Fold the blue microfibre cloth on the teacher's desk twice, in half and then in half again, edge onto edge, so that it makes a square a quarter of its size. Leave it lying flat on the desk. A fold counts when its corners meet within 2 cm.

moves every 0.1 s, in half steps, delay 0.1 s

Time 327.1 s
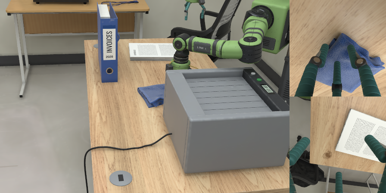C528 R567651756500600500442500419102e630592786 L543696625500600500486500401041e604630592

L491506497
L493500497500500500490
L493500497
L493500497
L491500497
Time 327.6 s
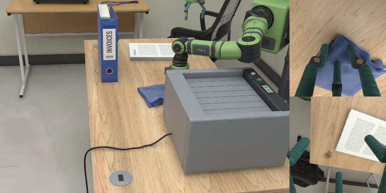C528 R567651756500600500442500419102e630592786 L542698625500600500486500401041e603630592

L491500497500500500490
L494500499500500500490
L498502498500500500490
L500502500500500500490
L500502500500500500492
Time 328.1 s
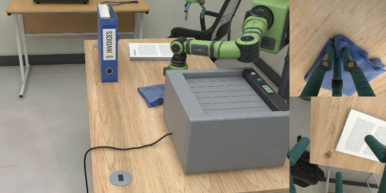C528 R567651756500600500442500419102e630592786 L540698624500600500486500401017e602630593

L500500500500500500495
hold
hold
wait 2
L500498500
L500482502
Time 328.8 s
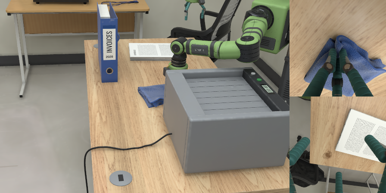C528 R567651756500600500442500419102e630592786 L540699624500600500486500401007e602630593

L499460508
L494436523
L492424536e479502508
L492440534
hold
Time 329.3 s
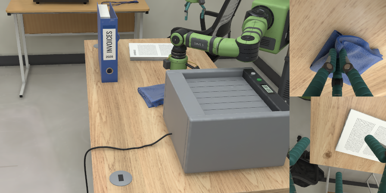C528 R567651756500600500442500419102e630592786 L540690627500600500486500401007e601630593

hold
hold
hold
hold
L492482526500472500500
L485464551500444500500
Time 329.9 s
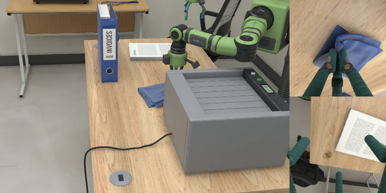C528 R567651756500600500442500419102e630592786 L539686630500600500486500401007e599630594

L475452579500420500500
L474452594500412500500
L472460604500410500500
L470470609500408500500
L469482611502406500500
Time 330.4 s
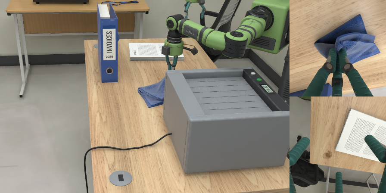C528 R567651756500600500442500419102e630592786 L536679642500600500527500404007e588628599

L469492611502406500500
L468506609502406500500
L468520605500408500500
L469538599500414500500e437490570
L469550591500424500500e445492569
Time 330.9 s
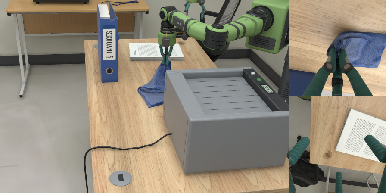C528 R567651756500600500442500419102e630592786 L529677664500600500579500439007e572625611

L473562580502440502500
L475568567502454502500
L479568554500470502500
L483568544
L486564537500492502500
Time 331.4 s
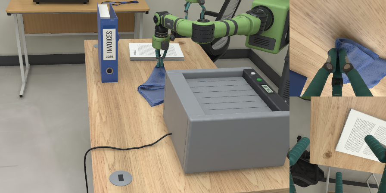C528 R567651756500600500442500419102e630592786 L523689682501600500598499482007e562625624

L489556528
L493538519
L495518509502500500524
L499496504
L500478500500500500533
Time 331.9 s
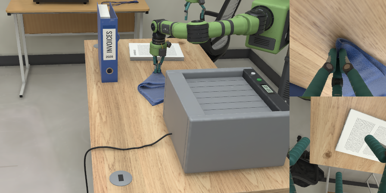C528 R567651756500600500442500419102e630592786 L521699687500600500599500486008e558627630

L500458498
L499442496500504500500
L496432478500532500500
L491430459500564500503
L487442437500590500500
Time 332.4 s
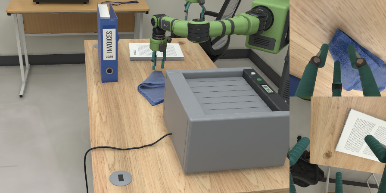C528 R567651756500600500442500419102e630592786 L521691687500600500598500482041e559626629

L483456424500602500500
L481476414500606500500
L480490408500606500500
L481500404500606500500
L482504408498600500503
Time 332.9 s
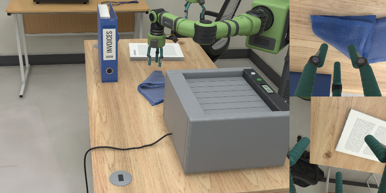C528 R567651756500600500442500419102e630592786 L518682672500600500566500425044e564625620

L486502433498574500500
hold
L498500488
hold
hold
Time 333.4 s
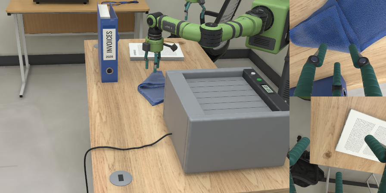C528 R567651756500600500442500419102e630592786 L515683660500600500525500403047e568625615

hold
hold
hold
L503520504500482500497
L505540507500464500500
L510558508500448500500e498504500
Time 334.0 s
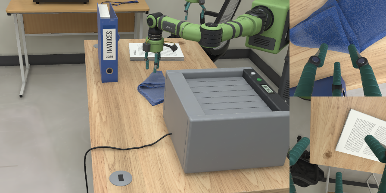C528 R567651756500600500442500419102e630592786 L515684660500600500529500404044e569625615

L510564508500444500500e498504500
L510562508500446500500e498504500
L510562508500452500500e496508503
L507556507500464500500e495508505
L505548505502476500500
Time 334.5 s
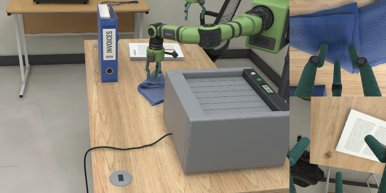C528 R567651756500600500442500419102e630591786 L517697662500600500561499421044e568627615

L511534504502490500500
L519518505500502500500
L536510506500510500500
L548508508500516500500
L559508510500520498500
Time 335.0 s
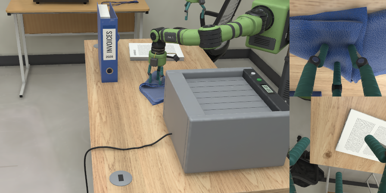C528 R567651756500600500442500419102e630592786 L520701663499600500565501424044e568627615

L561508510500522498500
L552508509499520496500
L542508507499516496500
L527508503
L516506501
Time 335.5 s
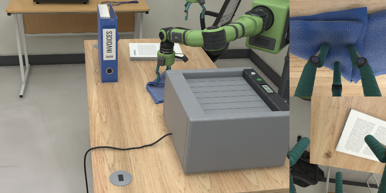C528 R567651756500600500442500419102e630592786 L529701665499600500555501417044e572628611

L508496499
L508482497500500498495
L510460496500496498500
L515444495500488500490
L527438491500482500500
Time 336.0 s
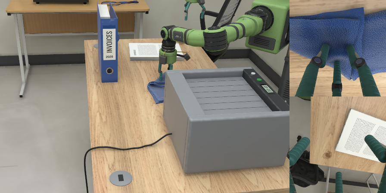C528 R567651756500600500442500419102e630592786 L532698665500600500555500416036e573627610

L542446486500478500500
L556462482500474498500
L562476481500474498500
L546488486500480498500
hold
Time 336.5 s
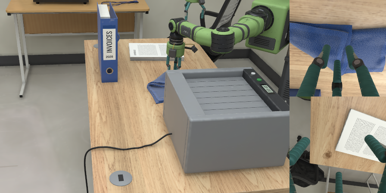C528 R567651756500600500442500419102e630592786 L540689662500600500566500425034e579627605

L510500498
hold
hold
L500500500
L502510502500498500493
L503530504500492500500
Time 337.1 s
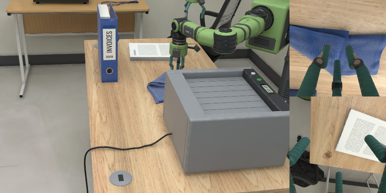C528 R567651756500600500442500419102e630592786 L543688662500600500570500429034e581627603

L505550507500488500494
L505560505500488500500
L505556505
L502550502
L500538502500498500500
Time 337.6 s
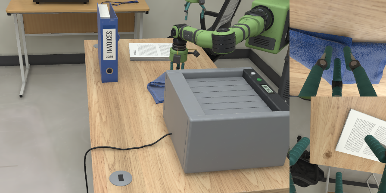C528 R567651756500600500442500419102e630592786 L544697662500600500574500433025e580627604

hold
L496510503500498500490
L496504503500500500490
L495504505500500500490
L496504503500500500492
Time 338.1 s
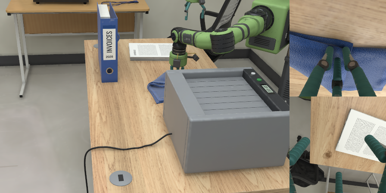C528 R567651756500600500442500419102e630592786 L544701663500600500575500434021e579627605

L496502503500500500493
L498504500500500500495
hold
hold
hold
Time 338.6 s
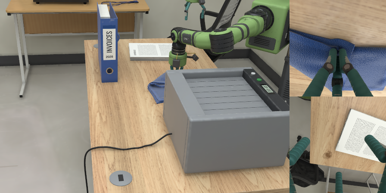C528 R567651756500600500442500419102e630592786 L543701663500600500575500434006e578627605

L500502500
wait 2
L494488503
L487464506500502498500
L472438515497504496500
L455420524497506494500
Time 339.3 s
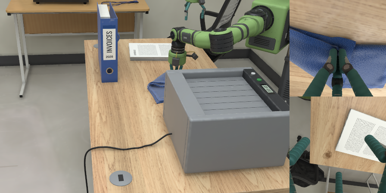C528 R567651756500600500442500419102e630592786 L542698664500600500575500433005e578627605

L439416535494508491500
Re500500500 L422422544494512487500e429480571
L410438552493514485500
L400458556491516483500
L397484559491514485500
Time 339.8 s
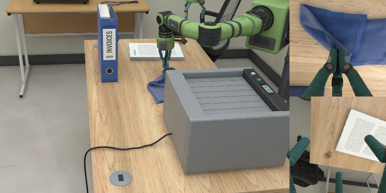C528 R567651756500600500442500419102e630592786 L528683671508600496569491428005e568625616

L397510559494514487500
L402536556494512489500
L409554550497510492500
L422566544497506494500
L433570536498504498500
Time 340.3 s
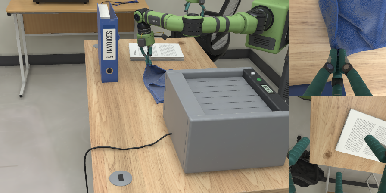C528 R567651756500600500442500419102e630592786 L509687683518598491562482423005e553624642

L446568530
L455562522498502500500
L468548516
L481530507
hold
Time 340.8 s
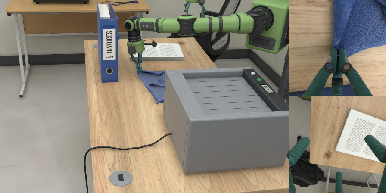C528 R567651756500600500442500419102e630592786 L499699689519598490560480423005e550632663

hold
hold
hold
hold
L498500500500500500525
L498490500
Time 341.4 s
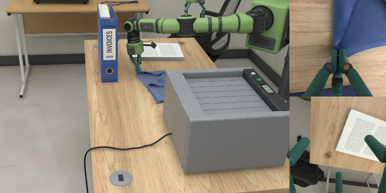C528 R567651756500600500442500419102e630592786 L498700689518598490560481423005e550633665

L496478503500500500535
L497458505
L498444502500500500495
L515438491e500460453
L535440480500498502500e505458412
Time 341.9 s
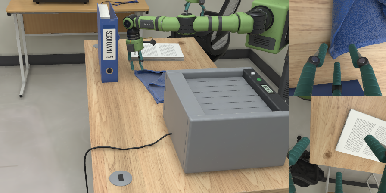C528 R567651756500600500442500419102e630592786 L498695689518598490560481423043e550630665

L555448468503498504495e513460380
L574458459505494507500
L587468452506492511500
L602478446509488515496
L613486439509486519500
